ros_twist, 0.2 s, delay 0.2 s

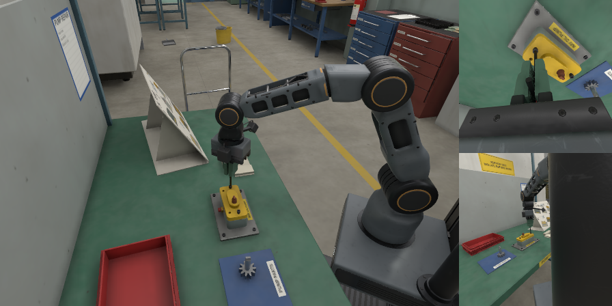R 510 147 131, 0 0 -100, -100 5 0, 4. Base. Camera 241 696 633, 36 -72 -59, -90 -44 -1

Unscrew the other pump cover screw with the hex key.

twist: {linear: {x: -0.001, y: 0.000, z: -0.031}, angular: {x: 0.00, y: 0.01, z: -0.11}}
gripper: {position: 0.000}
cmd_vel: {linear: {x: 0.000, y: 0.000}, angular: {z: 0.00}}
